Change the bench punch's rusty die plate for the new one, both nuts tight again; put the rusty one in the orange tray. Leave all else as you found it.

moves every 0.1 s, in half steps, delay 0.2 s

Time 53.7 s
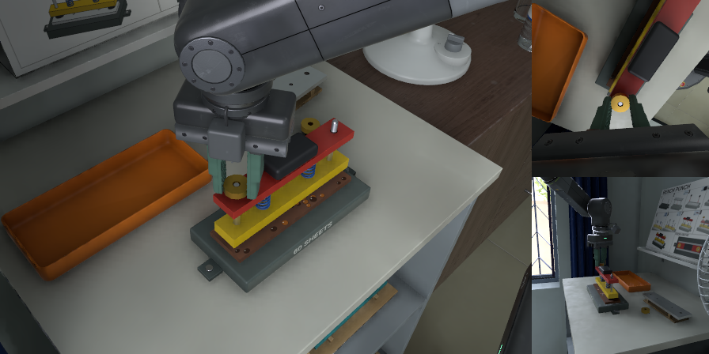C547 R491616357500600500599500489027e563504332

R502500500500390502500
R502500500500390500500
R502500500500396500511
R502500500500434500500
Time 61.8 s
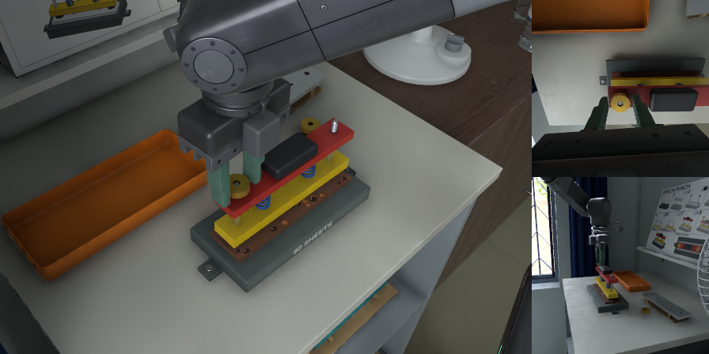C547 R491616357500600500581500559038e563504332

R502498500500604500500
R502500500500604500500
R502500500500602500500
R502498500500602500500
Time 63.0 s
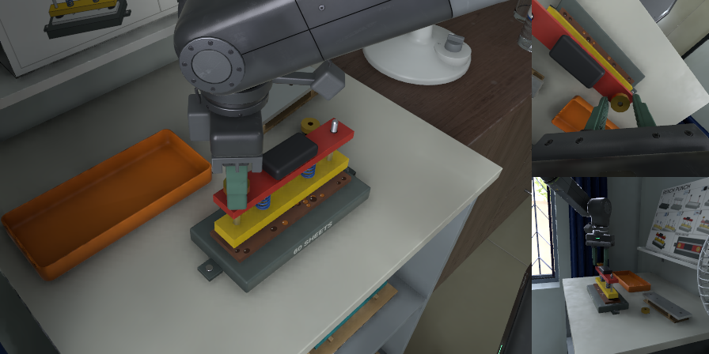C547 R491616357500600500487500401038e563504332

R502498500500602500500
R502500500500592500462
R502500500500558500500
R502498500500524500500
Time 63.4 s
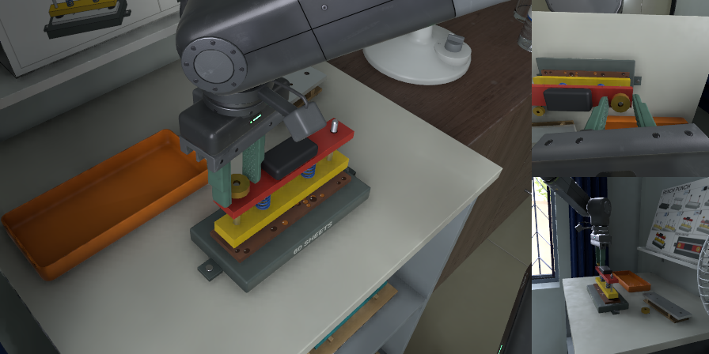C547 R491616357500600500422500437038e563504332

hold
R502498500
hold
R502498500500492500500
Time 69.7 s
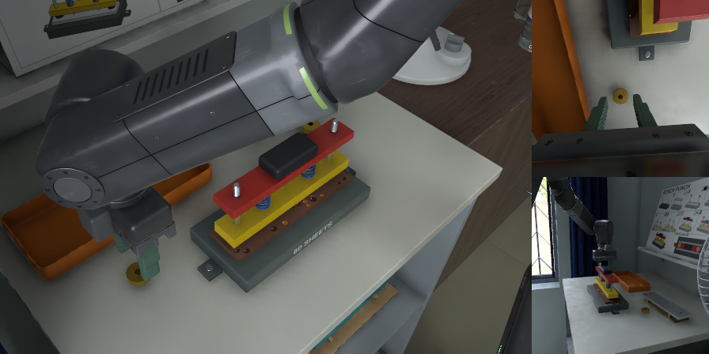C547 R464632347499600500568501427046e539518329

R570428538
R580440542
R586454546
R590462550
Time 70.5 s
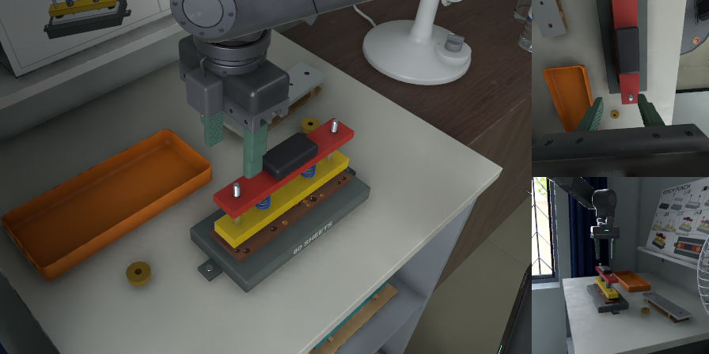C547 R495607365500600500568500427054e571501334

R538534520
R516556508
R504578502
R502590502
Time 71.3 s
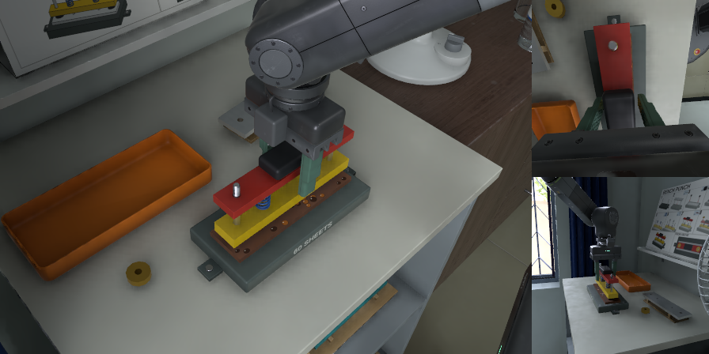C547 R507628371500600500568500427054e564504338

R502510498500500500460
R502502498500496500460
hold
R502498500500500500460
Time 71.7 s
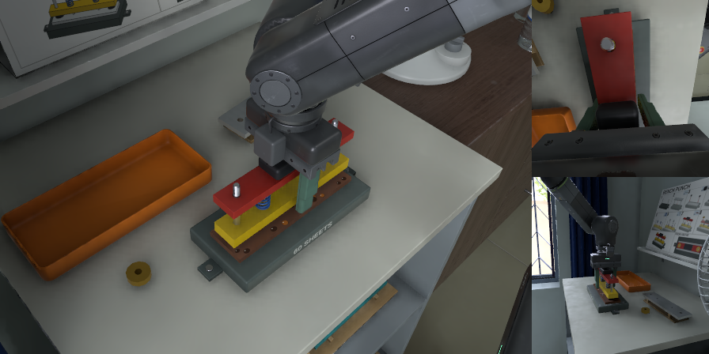C547 R506634371500600500568500427054e560506339

R502500500500500500490
R502500500500500500490
R502500500500500500490
hold
hold
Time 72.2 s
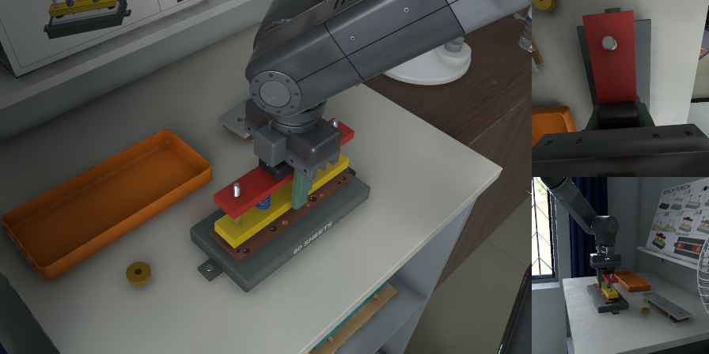C547 R507634371500600500568500427036e560506339

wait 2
R502480500
R502460500
R502448500
R502442500
R502442500
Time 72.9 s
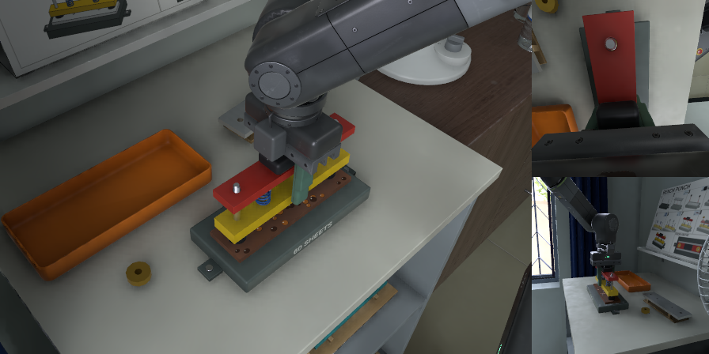C547 R507629371500600500568500427036e564504338

R502444500
R502448500
R502448500
R504444498
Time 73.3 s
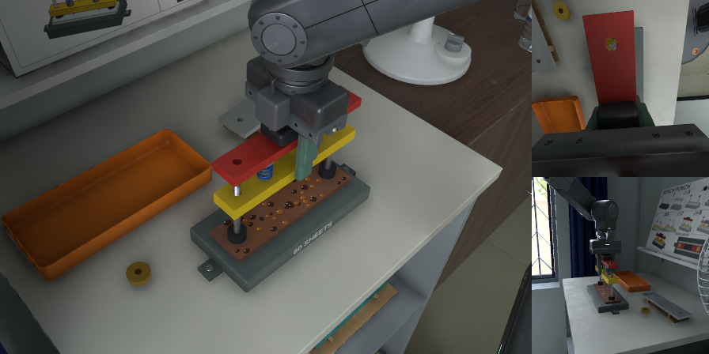C547 R507618371500600500568500427036e571501336

R506444496
R518468484
R532500468
R544532454
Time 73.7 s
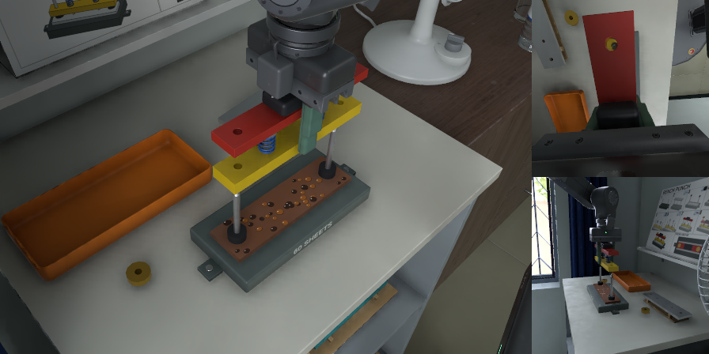C547 R507607370500600500568500427036e578499334

R552556444
R554572444
R552580448
R542588458
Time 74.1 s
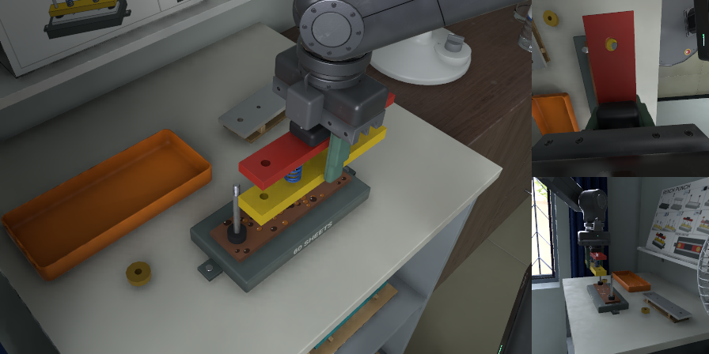C547 R517617360500600500568500427036e581498331

R530590470
R516576484
R508556496
R504532500
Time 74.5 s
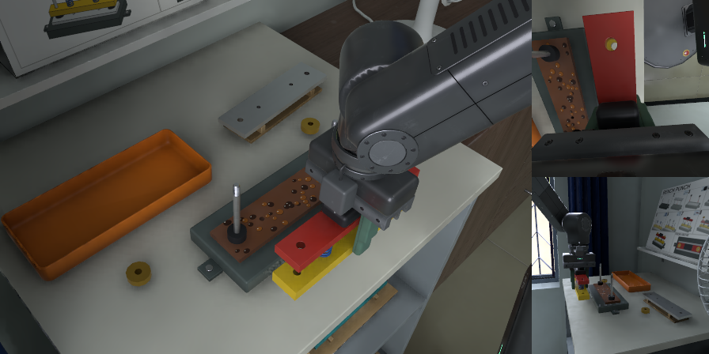C547 R525637352500600500568500427036e569502331

R502518500500500500518
R502506500
R502500500
hold
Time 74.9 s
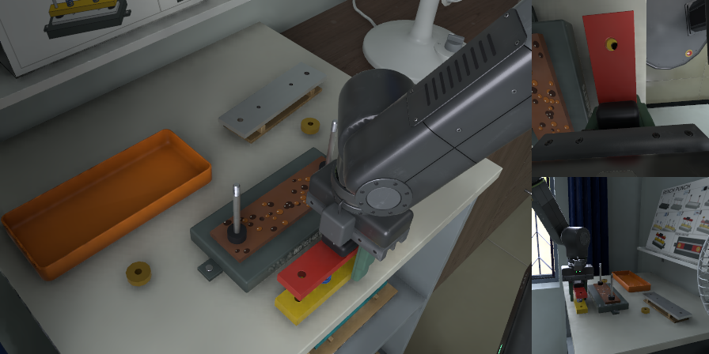C547 R525644351500600500568500427036e563504331

hold
hold
hold
hold
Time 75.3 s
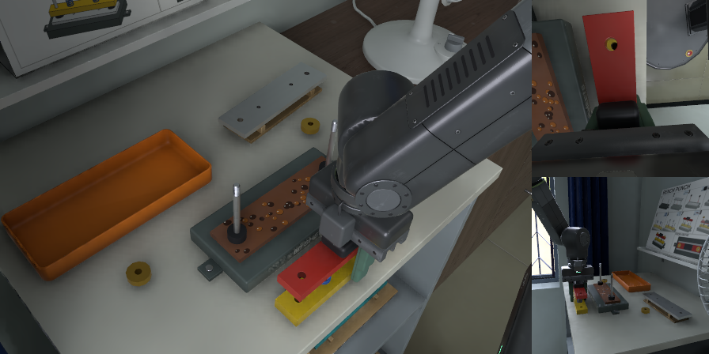C547 R525644351500600500568500427052e563504331

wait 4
R500500500
hold
hold
hold
R500472500
R500442500
R502414500
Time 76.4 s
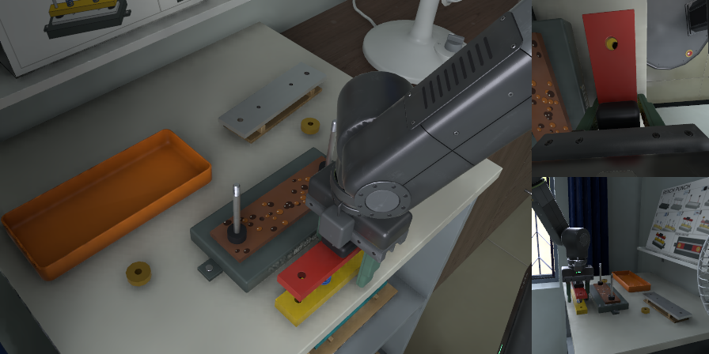C547 R525644351500600500568500427054e565503331

R502400500500500500522
R500408502
R496428510
R478458528
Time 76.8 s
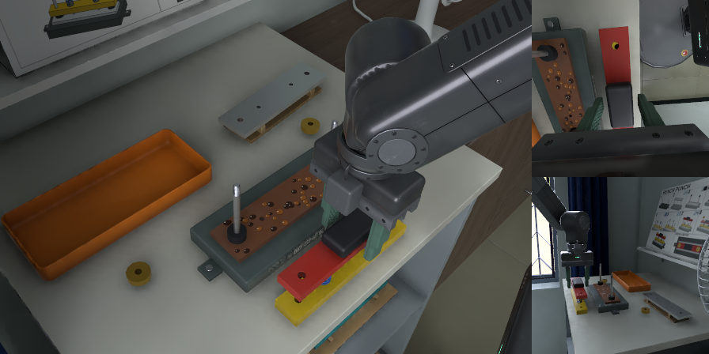C547 R525625351500600500568500427055e585498329

R460486548
R444516564
R440538572
R446560566
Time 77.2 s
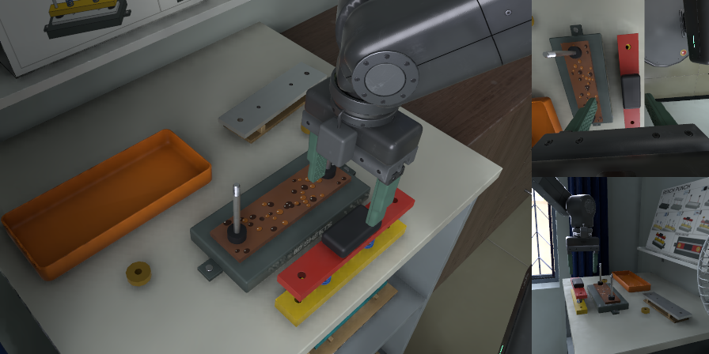C547 R519618359500600500568500427076e580499332

R460572550
R478570528
R494558510
R502540500502502502500
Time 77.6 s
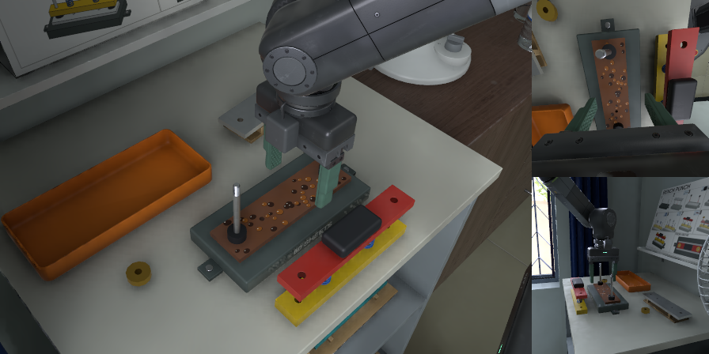C547 R508631372501600499568499427076e561506340

R502524498502504502460
R502510498500502500460
R502502498500498500460
hold
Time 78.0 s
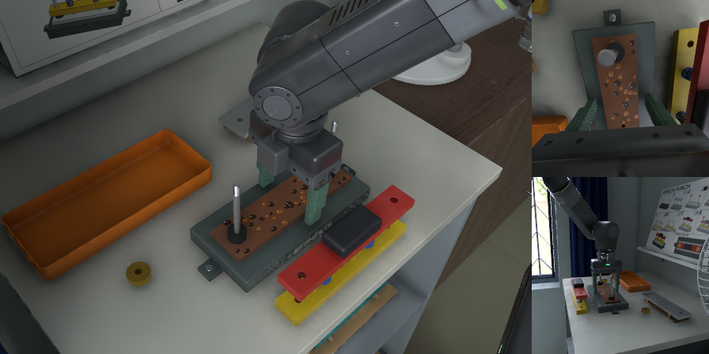C547 R508639372500600500567500426076e556508341

R502498500500498500460
R502498500500500500490
R502498500500500500490
R502498500500500500490
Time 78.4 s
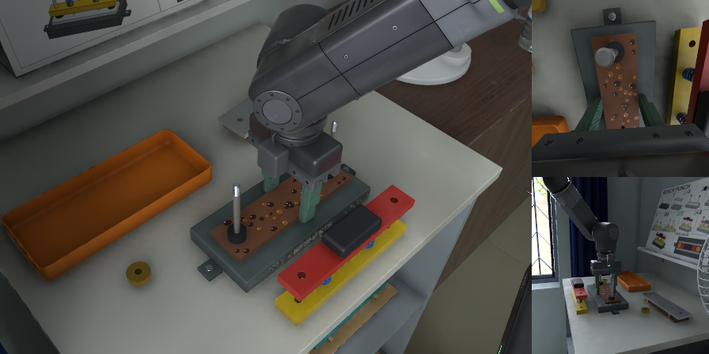C547 R508639372500600500568500427056e556508341

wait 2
R502480500
R502460500
R500448500
R502442498
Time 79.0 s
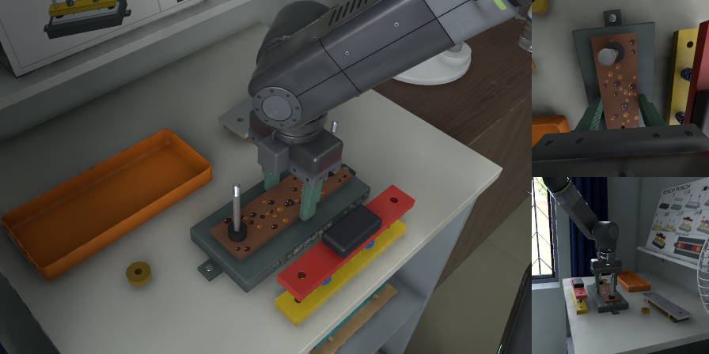C547 R508636372501600500568500427056e559507340

R502444500
R502446500
R500450500
R502448500
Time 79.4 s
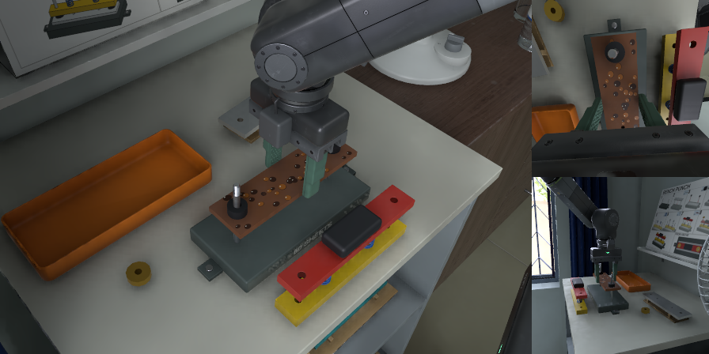C547 R508626372500600500568500427056e565504338

R502448500
R502448500
R500444500
R492446500
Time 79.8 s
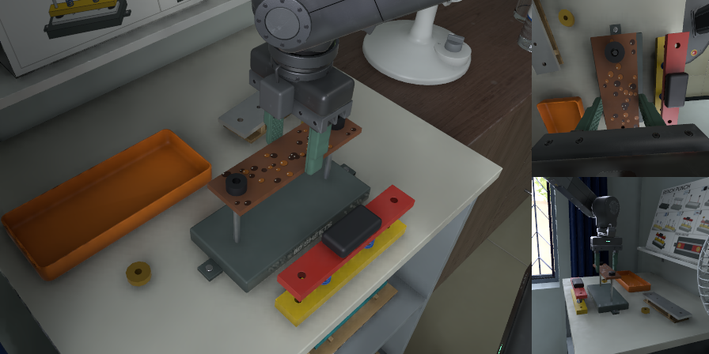C547 R508615372500600500568500427056e573501336

R468464500
R442490502
R418516506
R404532508
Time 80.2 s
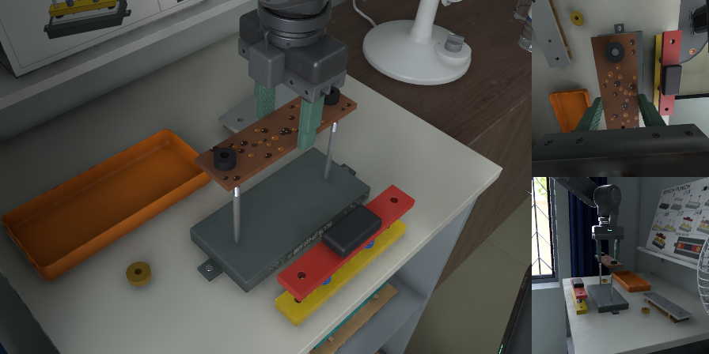C547 R501608372500600500568500427056e571501336

R400540508
R400544506500498502500
R402546506
R402548506
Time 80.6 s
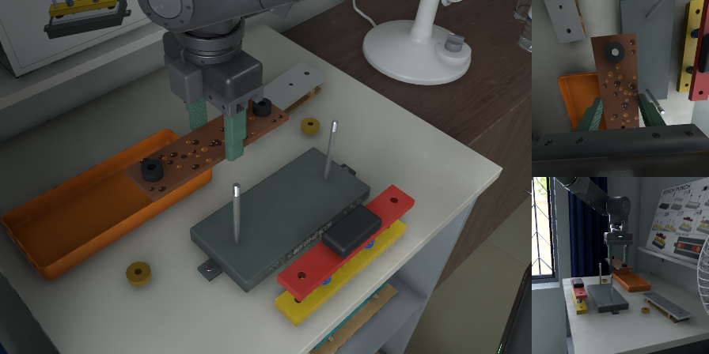C547 R479617374501600500568500427056e551511340

R404546508
R410544508
R430532504
R452520502
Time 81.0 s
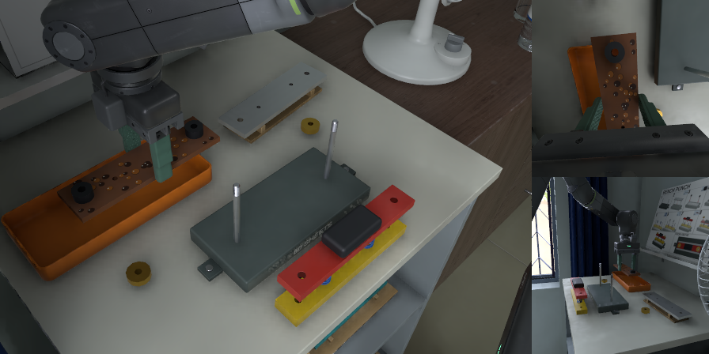C547 R458628376501600500569500427056e532525343

R476506502
hold
hold
hold
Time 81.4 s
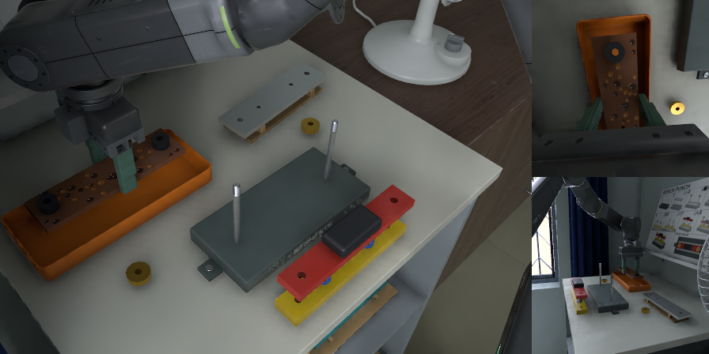C547 R451632376500600500569500427056e527530344

hold
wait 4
R502514502
R502536502500504502500
R502546500
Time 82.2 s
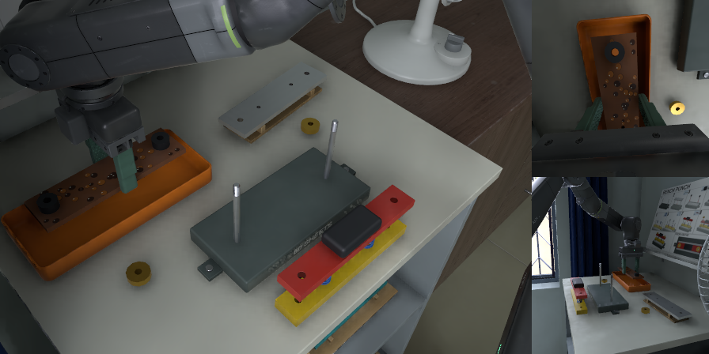C547 R451632377500600500569500427056e526531344

R502540500
R502528500
R502518500500500500514
hold
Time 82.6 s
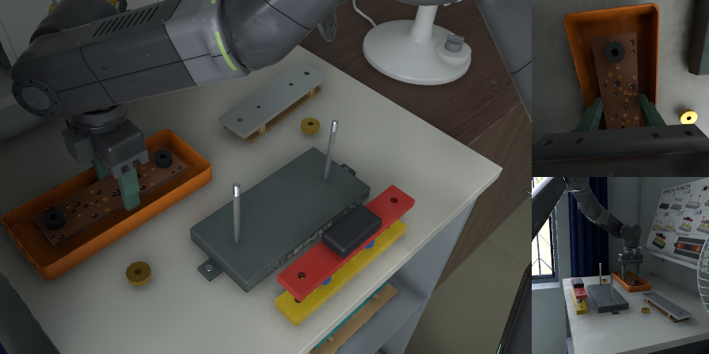C547 R451643377500600500567500426056e523535345

hold
hold
hold
hold
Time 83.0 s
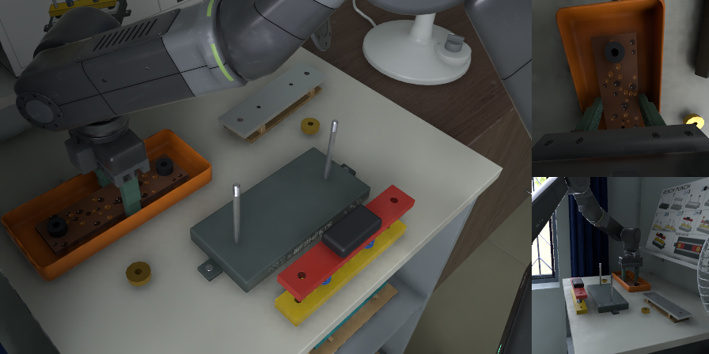C547 R451644377500600500567500426068e522535345

hold
hold
R502472500
R504446502500500500506
R508436506
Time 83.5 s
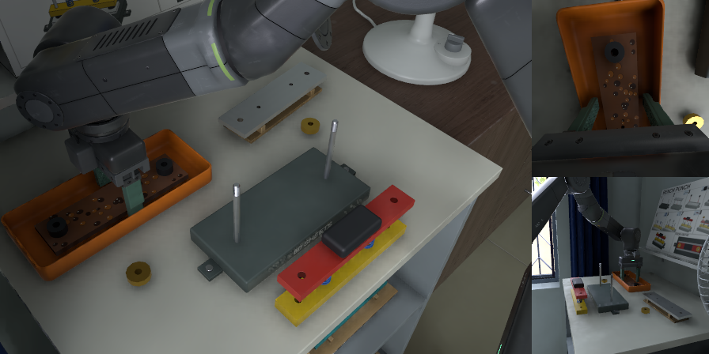C547 R451642377500600500567500426070e523534344

R516442512
R534454532500498500500
R556466554500496500500
R572480572498496500500
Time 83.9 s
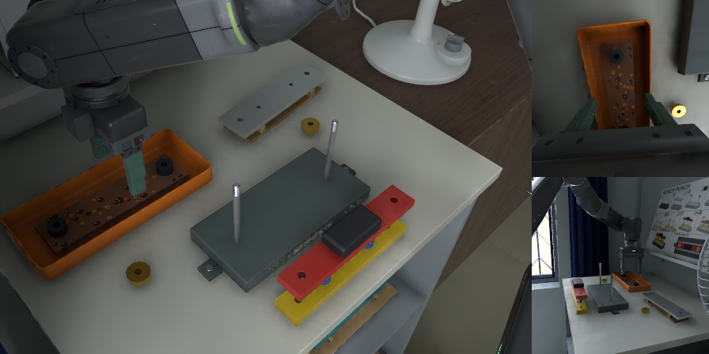C547 R455630380500600501568501426076e529528345

R578488576500494500500
R580496578500494500500
R582498578500496500500
R582500578500496498500
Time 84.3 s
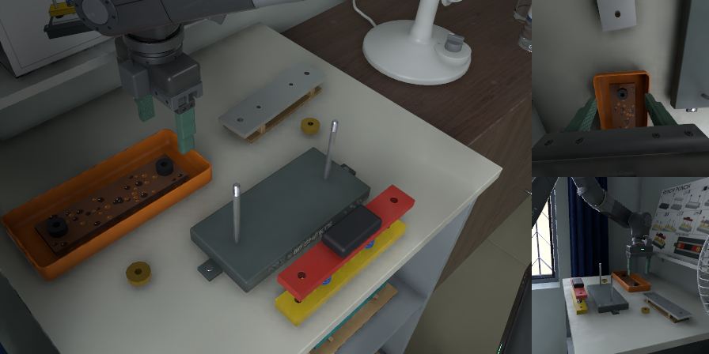C547 R471628396499600500571500429076e538522353

R580500576500494498500
R578502578
R580502578502496500500
R578502574502496500500
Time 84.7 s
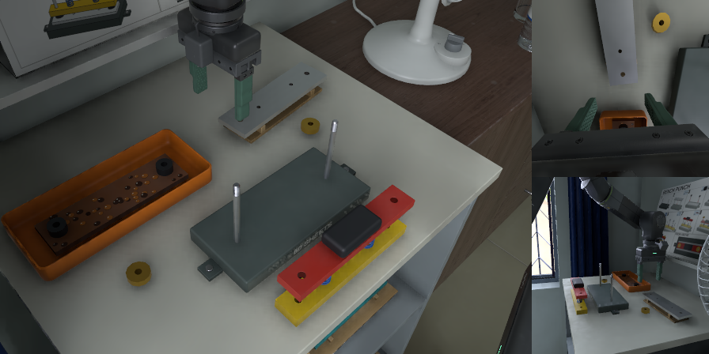C547 R488628413500600499573500432076e546519361

R572500568500496500500
R556500556
R540500538502498500500
R522500518
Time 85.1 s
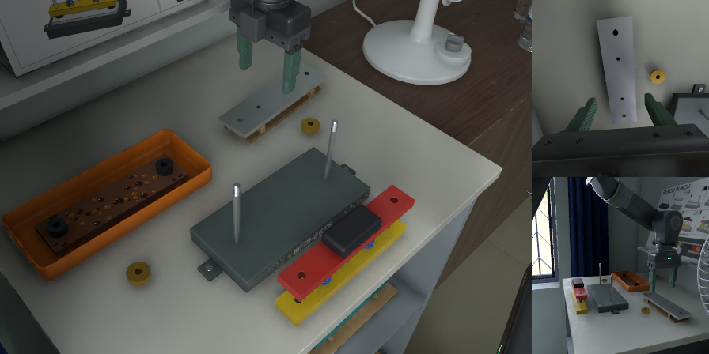C547 R503629428500600499575500434076e552518368

hold
hold
hold
hold
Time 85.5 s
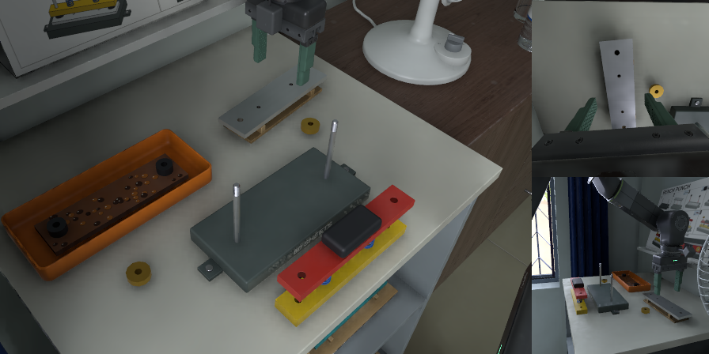C547 R506629430500600500575500434076e553518370

hold
R500500496
hold
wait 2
R500518498
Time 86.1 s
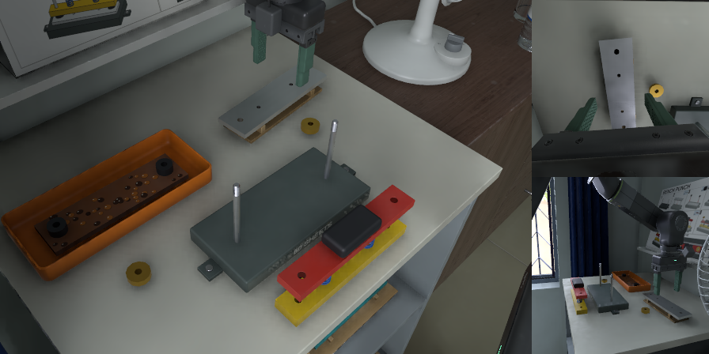C547 R506629430500600500575500434076e553518369

R500540498
R500548498
R500542498
R500530498500502500500
